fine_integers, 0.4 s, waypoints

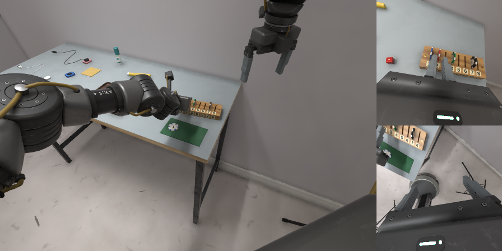R 494 -397 244, 0 0 -100, 0 -100 0, 110. L 677 -213 61, 66 -49 -57, -60 -80 0, 13. Camera 125 -29 525, 65 -25 -72, -36 -93 0
49380,-39660,24421,-31409,4,1,11000,67687,-21274,6132,24242,-8069,12605,1348

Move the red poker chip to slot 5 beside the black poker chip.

49401,-39639,24421,-31413,3,1,11000,69872,-22965,4370,24225,-8061,12649,1348
